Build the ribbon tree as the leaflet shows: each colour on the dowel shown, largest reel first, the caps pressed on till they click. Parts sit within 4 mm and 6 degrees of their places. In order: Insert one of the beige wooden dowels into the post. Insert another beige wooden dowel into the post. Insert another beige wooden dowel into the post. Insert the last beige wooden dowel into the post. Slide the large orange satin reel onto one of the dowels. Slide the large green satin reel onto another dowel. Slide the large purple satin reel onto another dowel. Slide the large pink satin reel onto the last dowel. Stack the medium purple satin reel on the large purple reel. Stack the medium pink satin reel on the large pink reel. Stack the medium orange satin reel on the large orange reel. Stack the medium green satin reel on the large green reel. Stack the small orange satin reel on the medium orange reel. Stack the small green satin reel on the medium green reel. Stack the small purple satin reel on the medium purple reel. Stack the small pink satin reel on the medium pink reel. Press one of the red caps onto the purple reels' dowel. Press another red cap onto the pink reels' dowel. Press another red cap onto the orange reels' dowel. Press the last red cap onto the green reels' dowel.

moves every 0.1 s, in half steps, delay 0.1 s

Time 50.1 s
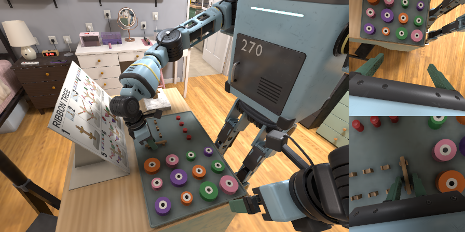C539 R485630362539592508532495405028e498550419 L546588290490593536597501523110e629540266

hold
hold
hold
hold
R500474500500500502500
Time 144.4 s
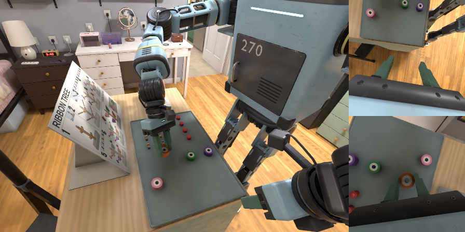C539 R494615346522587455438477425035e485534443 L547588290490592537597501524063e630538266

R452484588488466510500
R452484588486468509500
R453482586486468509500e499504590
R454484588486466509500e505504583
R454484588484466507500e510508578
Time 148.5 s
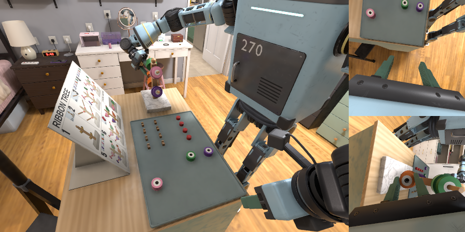C539 R470604469565553445546416473034e503541511 L547588290490592537597501524063e630538266

hold
hold
R506510483e497496497
R511516468
R510514472
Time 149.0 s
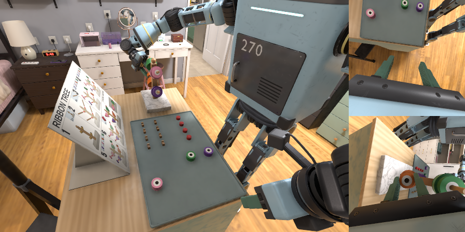C539 R471606466565553445546416473034e502541510 L547588291490592537597501524063e630538266

R505508485500500500520
hold
hold
hold
R497500497
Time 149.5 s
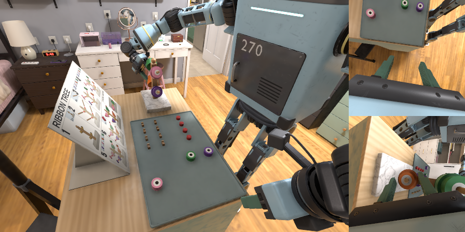C539 R472607464565553445546416473054e502541510 L547588290490593537597501524063e630538266

R480496488
R461490473
R445486449504500501500
R444486427510500500500
R460488410518500502500
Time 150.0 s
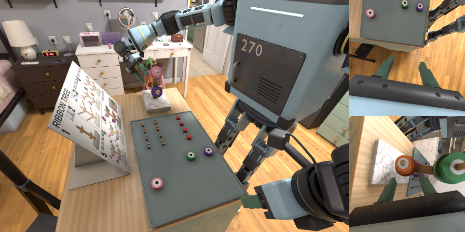C539 R462605453565554447546416471054e495544498 L547588291490593537597501524063e630538266

R478492401524500503500
R499496400526500504500e476484458
R515502401528502504500
R527504404527502506500
R537508406527502508500
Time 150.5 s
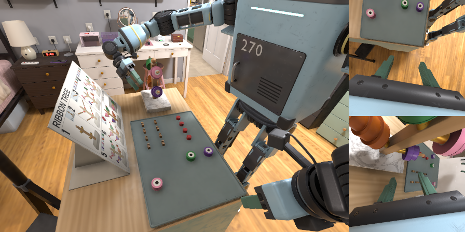C539 R462604427562568461549428451054e489541487 L547588290490593537597501524063e630538266

R543506407527502510500
R548508412527504510500e485486464
R552510413527504510500e485484458
R553512415526504512500e484488450
R557512418526506514500e486490444
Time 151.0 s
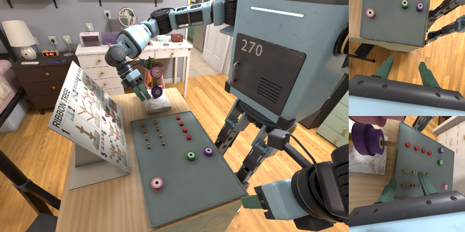C539 R475606402554581479553447434054e485538476 L547588290490592537597501524063e630538266

R558510418525508516500e489488436
R560512421527508516500e490490424
R562514421527508516500e494490415
R562516423527508518500e498492405
R562512423526510520500e505490399
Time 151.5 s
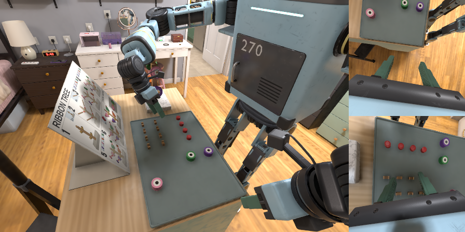C539 R492610381540591497554474420054e483535455 L547588290490593537597501524063e630538266

R565516426526512520500e513492392
R565516426524512520500e524494389
R565516426519510514500e531502392
R567514425512506511500e538508402
R567516428507504506500e540516417
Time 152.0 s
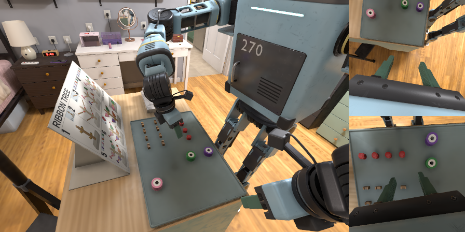C539 R510614361527595513548498412054e490535426 L547588290490593537597501524063e630538266

R559514433e540516429
R548512447
R535510462
R516504481
hold
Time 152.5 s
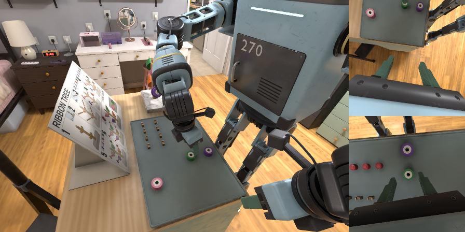C539 R521617348526595514547500412054e498539413 L547588290490592537597501524063e630538266

hold
hold
hold
R502522500
R503544503
